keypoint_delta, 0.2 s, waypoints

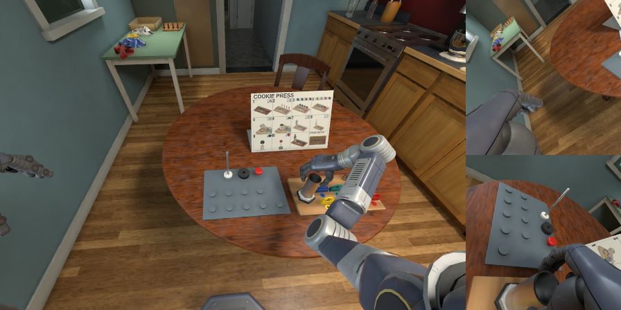R 312 591 418, -1 100 1, -91 -1 42, 52, tips 15 13 125, 23 80 125, 7 81 125, -10 40 66, -22 39 59. L -391 309 179, 0 100 0, 8 0 -100, 96, tips 15 12 123, 21 -106 124, 4 -106 125, -13 -107 122, -28 -104 102. Base. Camera 1472, 0 73 68, 100 0 0

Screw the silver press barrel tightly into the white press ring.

R502499500509500523487499477t500500500i501500500m500500500r500499499l500500500 L500500500500500500500500500 B500501500
